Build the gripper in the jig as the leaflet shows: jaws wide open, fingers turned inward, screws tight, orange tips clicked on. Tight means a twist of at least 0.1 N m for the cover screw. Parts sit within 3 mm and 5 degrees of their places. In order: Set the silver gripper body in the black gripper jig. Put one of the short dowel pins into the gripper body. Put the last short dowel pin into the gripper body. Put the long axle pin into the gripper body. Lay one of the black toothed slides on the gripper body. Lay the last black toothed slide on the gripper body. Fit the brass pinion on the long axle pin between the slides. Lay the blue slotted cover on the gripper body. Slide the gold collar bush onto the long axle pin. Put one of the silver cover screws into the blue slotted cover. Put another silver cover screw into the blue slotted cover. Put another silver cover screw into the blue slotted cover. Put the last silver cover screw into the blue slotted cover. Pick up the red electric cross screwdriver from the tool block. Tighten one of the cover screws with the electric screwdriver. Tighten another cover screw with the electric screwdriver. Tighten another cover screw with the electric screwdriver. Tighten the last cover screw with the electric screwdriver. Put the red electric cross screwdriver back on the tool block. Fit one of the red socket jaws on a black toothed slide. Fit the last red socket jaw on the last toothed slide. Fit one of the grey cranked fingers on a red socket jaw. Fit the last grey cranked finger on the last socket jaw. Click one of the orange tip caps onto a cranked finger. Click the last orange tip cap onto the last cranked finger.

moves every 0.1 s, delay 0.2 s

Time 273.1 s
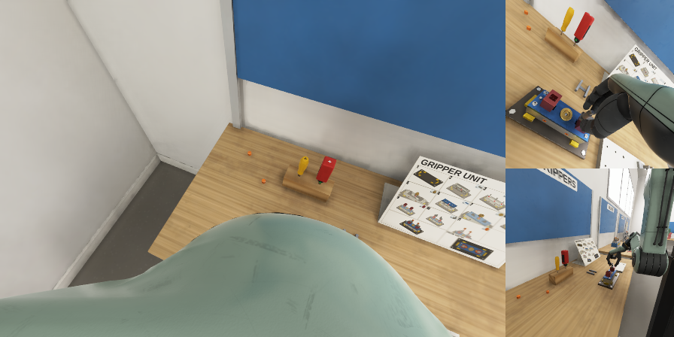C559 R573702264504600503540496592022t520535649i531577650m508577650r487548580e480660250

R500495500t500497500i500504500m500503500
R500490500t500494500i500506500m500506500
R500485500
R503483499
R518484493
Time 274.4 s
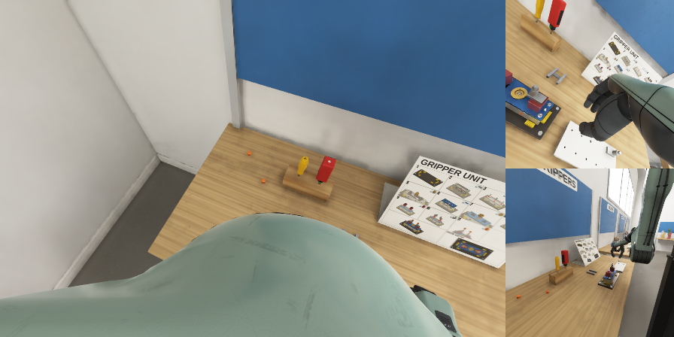C559 R610694249502600502540498591034t520530649i531582650m508583650r487548580e526660239

R550509480499500499500
R546510481
R540511484499501499500
R536513486499501500500
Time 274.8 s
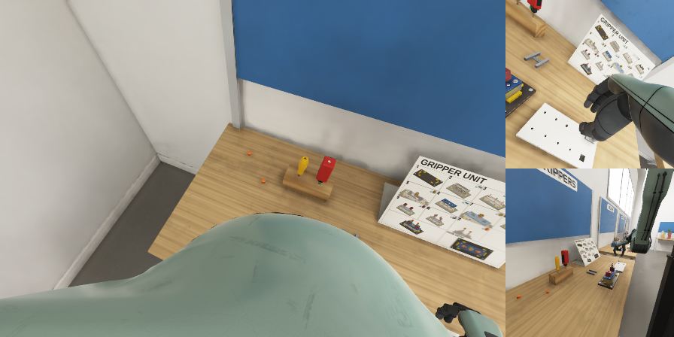C559 R634698240500600501540499592034t520530649i531582650m508583650r487548580e547651232

R532515487
R525516489499500499500
R516516493
R508514497
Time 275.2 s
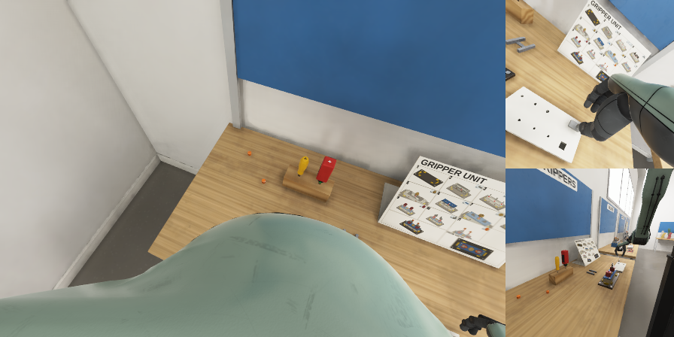C559 R650704233499600501540500592034t520530649i531582650m508583650r487548580e562641227

R502510499
R499505500
hold
hold
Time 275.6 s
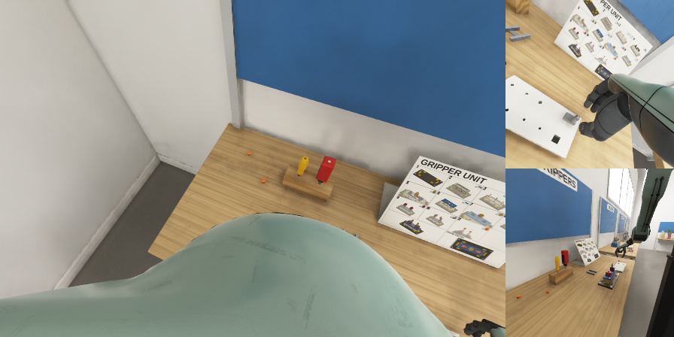C559 R653709232500600500540500592034t520530649i531582650m508583650r487548580e564639226

hold
R500500500
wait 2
R498506501t500504500i500497500m500497500
R496513502t500506500i500495500m500494500
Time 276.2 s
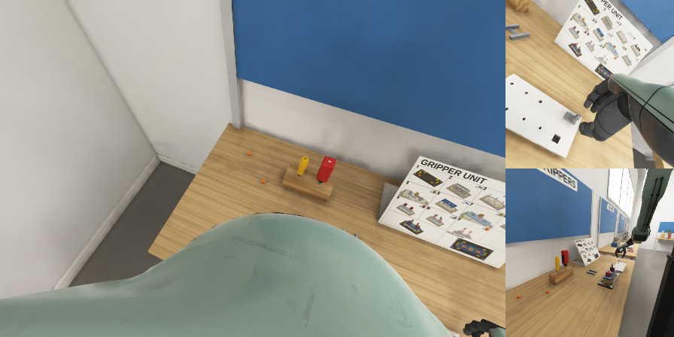C559 R653709232500600500540500591034t520530649i531582650m508583650r487548580e564639226

R495517503500499500500i500495500
R496517502t500505500i500495500m500494500
R498516501t500504500i500495500m500494500
R499513500t500504500i500495500m500494500
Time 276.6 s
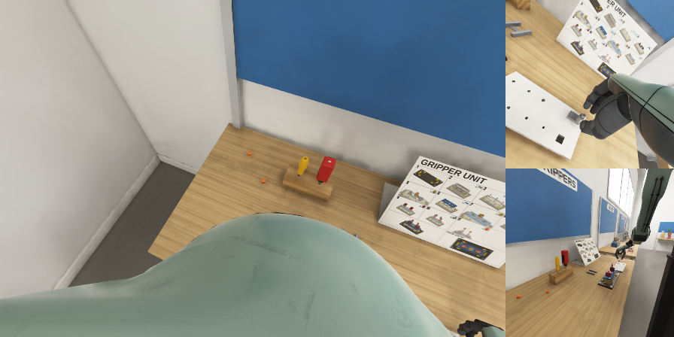C559 R652715233500600500540500592023t520535649i531578650m508577650r487548580e564640227

R500508500t500504500i500494500m500494500
R500505500t499504500i500494500m500494500
Rt499504500i500494500m500494500
Rt500504500i500494500m500499500
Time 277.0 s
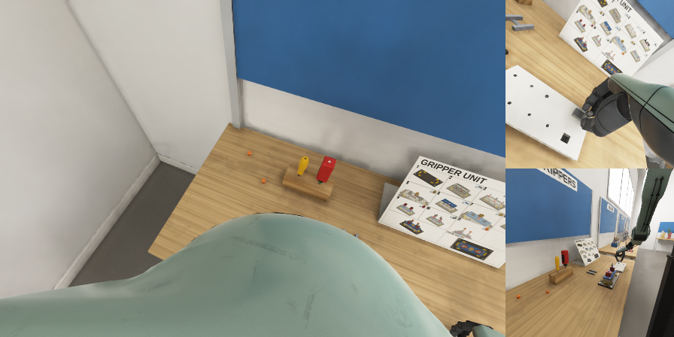C559 R651720233500600500540500592011t520540649i531571650m508570650r487548580e565639226

Rt500503499i500498499m500498498
Rt501508497i499496498m500495497r500501498
Rt501511497i499496498m499493497r500500496
Rt501510497
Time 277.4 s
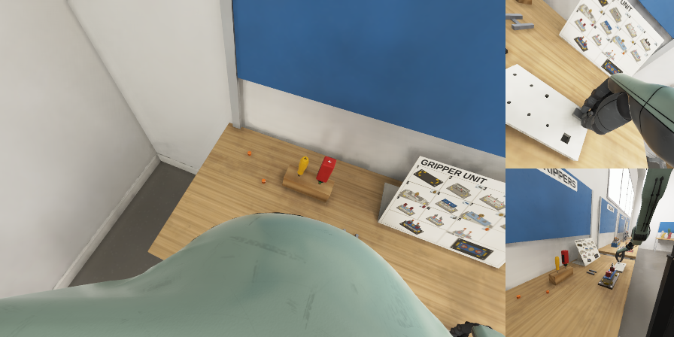C559 R651721233500600500540500592006t519542649i531567650m508567650r487548579e565639226

Rt501510497i499495498r500500496
Ri498494498m500495498r500500497
Rr500500497
Rr500501497
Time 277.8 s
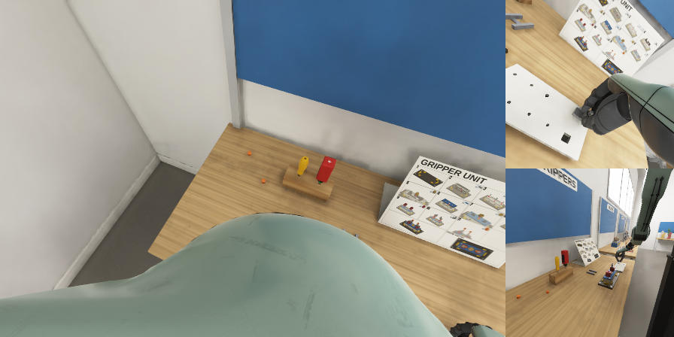C559 R651721233500600500540500592004t520544648i531567650m508566650r487549574e565639226

hold
R500497500t500509497m500496498r500501497
R500495500
R500493500r500501497
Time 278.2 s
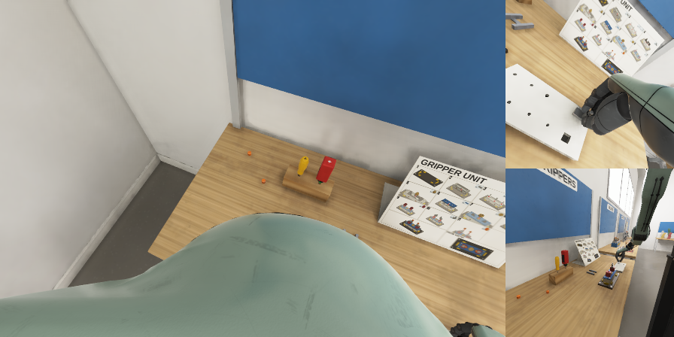C559 R651720233500600500540500592004t520543648i531568650m508566650r486549571e565639226

R499492500
R496485501
R491479501r500501499
R482479503t500511497i499493497
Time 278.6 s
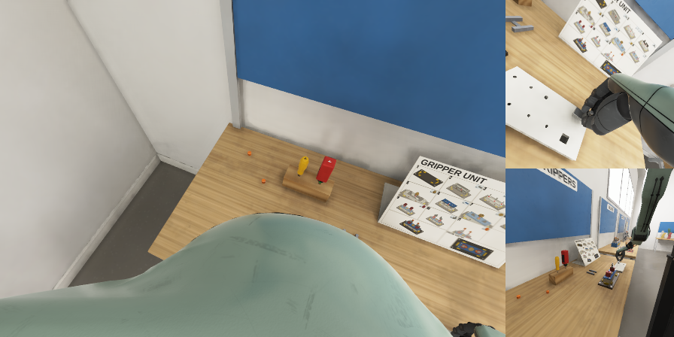C559 R651717233500600500540500592004t520543648i531568650m508566650r486550568e562641227

R473483504t500512496i498492497m500495498
R468485505t500514496i498492497m500494498
R463486507i498492497
R457488508
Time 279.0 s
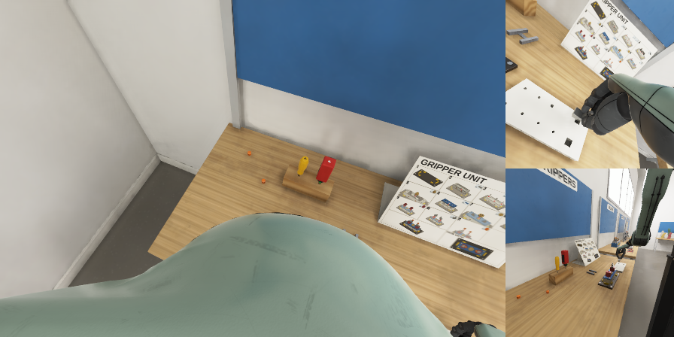C559 R642708234501600500540500592004t520544648i531567650m508566650r486551567e550649230

R453489509
R448489510
R444490512
R440491514
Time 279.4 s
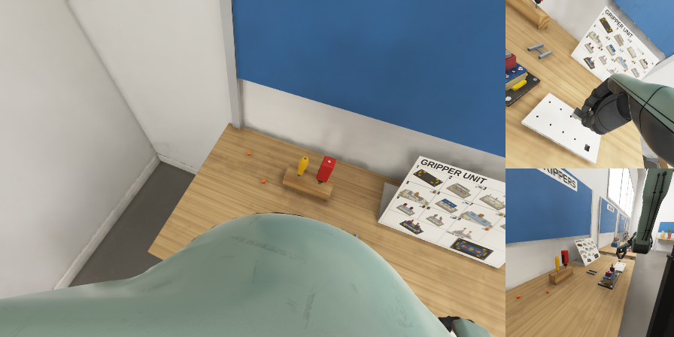C559 R623703238501600500540500592004t520544648i531567650m508566650r486551567e531658236

R436491516
R434492518
R434493520
R437494524
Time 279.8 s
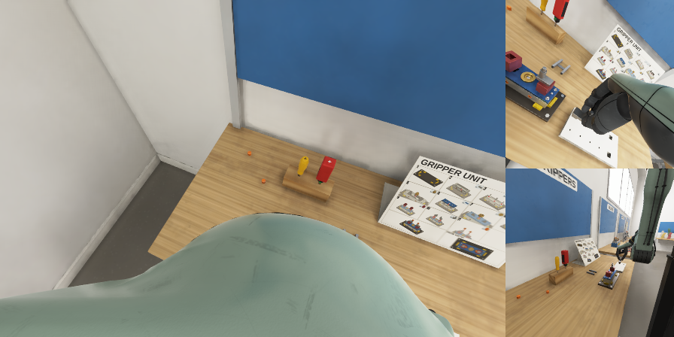C559 R596698244501600500540500592004t520544648i531567650m508566650r486551567e506662244

R440495527
R445496532
R453498538
R468500538
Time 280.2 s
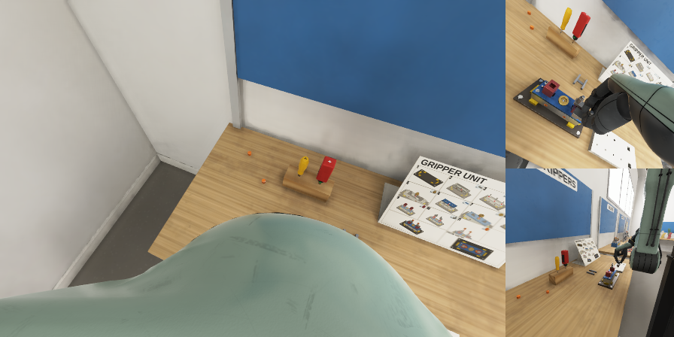C559 R566695257501600500540500592004t520544648i531567650m508566650r486551567e479660253

R486503533501499501500
R498506522
R502509510
R502507504
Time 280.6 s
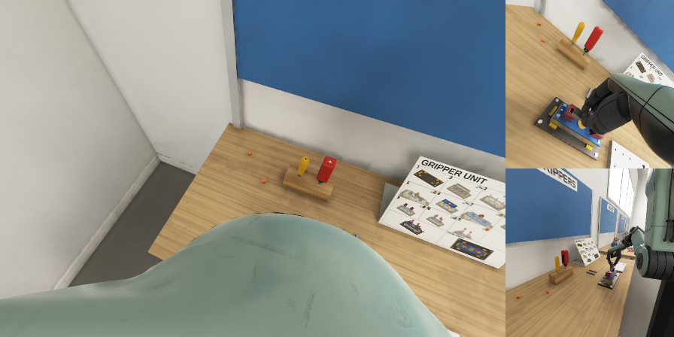C559 R557696271500600499539501592004t520544648i531567650m508566650r486551567e467656248

hold
hold
R500500499
hold
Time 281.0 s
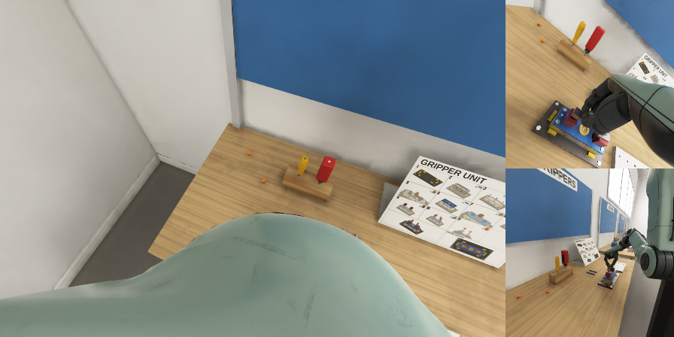C559 R558698272500600500539500592004t520544648i531567650m508566650r486551567e466656248

hold
hold
hold
R499500501498499499500
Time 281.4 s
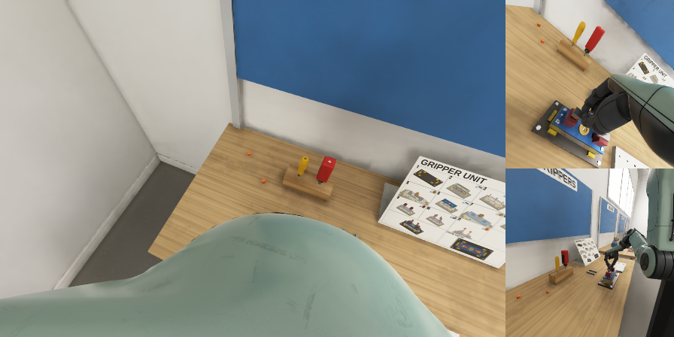C559 R557698272500600500539500592004t520544648i531567650m508566650r486551567e466656248

R500500502496498498500
R500501502497499498500
R500503500
R500505500
